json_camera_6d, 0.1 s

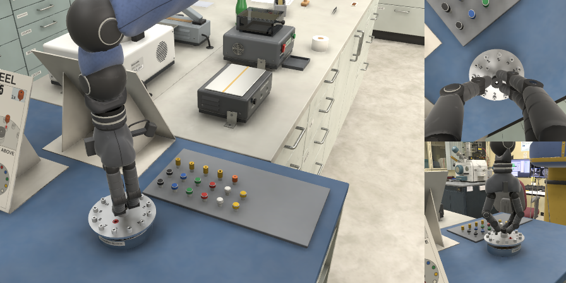R -181 114 880, 0 84 55, 43 49 -76, 10, tips 0 -18 175, 15 10 178, -15 19 177. Base. Camera 659, 0 -84 -55
{"arm": {"position": [-0.181, 0.114, 0.880], "rotation": [0.902, -0.239, 0.360, 0.432, 0.492, -0.756], "gripper": 0.010, "thumb": [0.000, -0.018, 0.175], "index": [0.015, 0.010, 0.178], "middle": [-0.015, 0.019, 0.177]}, "base": [0.000, 0.000, 0.000]}

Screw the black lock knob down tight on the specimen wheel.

{"arm": {"position": [-0.181, 0.115, 0.880], "rotation": [1.000, 0.006, -0.015, -0.016, 0.545, -0.838], "gripper": 0.000, "thumb": [0.000, -0.001, 0.168], "index": [0.015, -0.004, 0.172], "middle": [-0.015, 0.005, 0.172]}, "base": [0.000, 0.000, 0.000]}
